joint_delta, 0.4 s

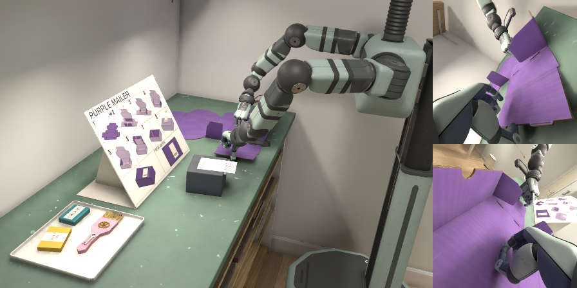R joints 99 -2 -21 69 -59 -11 -58, 526 -132 -1, 0 0 -100, 17 99 0, 0, tips 14 34 89, 17 41 90, 5 39 52, -8 37 47. L joints 99 33 26 95 -24 5 -90, 532 117 16, 25 -20 -95, -51 80 -31, 32, tips 12 -8 91, 13 -69 91, 5 -37 62, -9 -34 56. Torso joints 741. Base. Camera 270 1548 699, 19 -89 -41, -97 -24 7

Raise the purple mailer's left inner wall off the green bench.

R484500503488509501500500t504521486i504483485m500500500r500500500 L487532511495397424452497t505497500i500501500r500501499 B500500500
